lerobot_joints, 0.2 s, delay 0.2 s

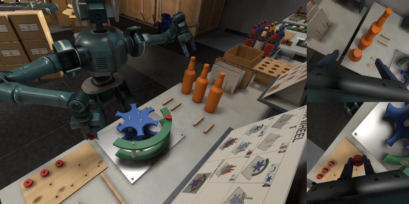R joints 105 63 -109 116 -87 82 -102, 402 -279 117, 0 0 -100, 45 89 -1, 29. L joints 141 105 -97 132 -95 108 43, 313 453 303, 50 18 -85, 35 -94 0, 110. Torso joints 366. Base. Camera 919 -362 724, -57 49 -65, 63 78 3
{"right_j1.pos": 105.0, "right_j2.pos": 63.4, "right_j3.pos": -109.4, "right_j4.pos": 116.1, "right_j5.pos": -86.6, "right_j6.pos": 82.1, "right_j7.pos": -101.5, "right_grip.pos": 26, "left_j1.pos": 140.5, "left_j2.pos": 104.9, "left_j3.pos": -96.8, "left_j4.pos": 131.9, "left_j5.pos": -94.9, "left_j6.pos": 107.6, "left_j7.pos": 42.9, "left_grip.pos": 100, "t1.pos": 366.5, "forward.pos": 0.0, "left.pos": 0.0, "turn_left.pos": 0.0}

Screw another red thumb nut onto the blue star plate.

{"right_j1.pos": 106.3, "right_j2.pos": 48.3, "right_j3.pos": -103.5, "right_j4.pos": 110.3, "right_j5.pos": -80.4, "right_j6.pos": 85.3, "right_j7.pos": -117.8, "right_grip.pos": 0, "left_j1.pos": 140.4, "left_j2.pos": 105.1, "left_j3.pos": -97.0, "left_j4.pos": 132.0, "left_j5.pos": -95.1, "left_j6.pos": 107.4, "left_j7.pos": 42.8, "left_grip.pos": 100, "t1.pos": 367.7, "forward.pos": 0.0, "left.pos": 0.0, "turn_left.pos": 0.0}
